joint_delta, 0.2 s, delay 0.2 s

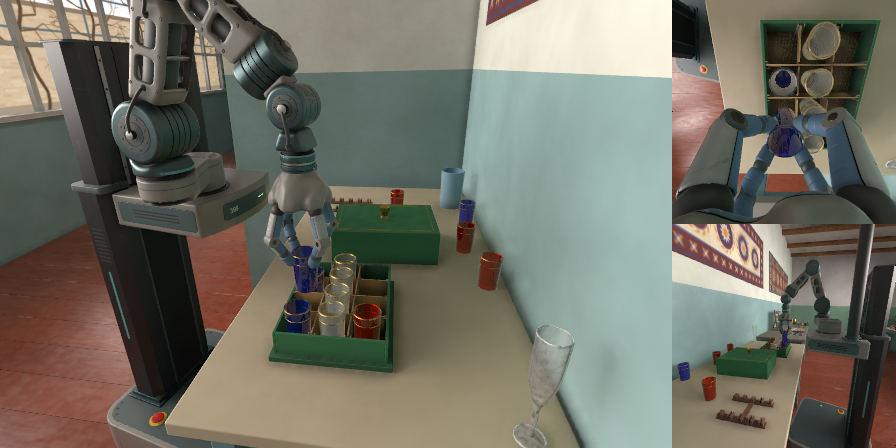R joints 65 -68 11 132 0 37 34, 416 -137 164, 0 0 -100, 85 -53 0, 39, tips 0 -27 157, 29 0 157, 0 31 157, -29 0 157. Torso joints 565. Base. Camera 708 -690 481, -35 85 -39, 93 37 -2

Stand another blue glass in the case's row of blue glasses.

R498504521506501475498485t500510496i486500494m500484494r514500494 B500500500
